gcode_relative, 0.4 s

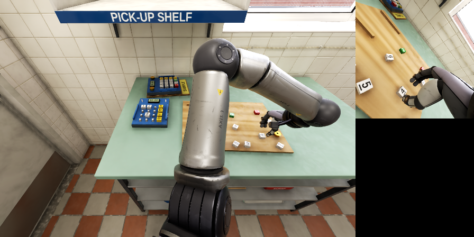R -95 -533 57, 0 0 -100, 33 -94 0, 32, tips 12 17 104, 20 61 105, 6 62 106, -8 34 55. Base. Head -67 45. Camera 81 -77 463, 28 -65 -70, -92 -39 0

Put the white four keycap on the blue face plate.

G91 G1 X0.4 Y-0.5 Z-20.3 A0.0 B0.0 C-0.5 S31.5
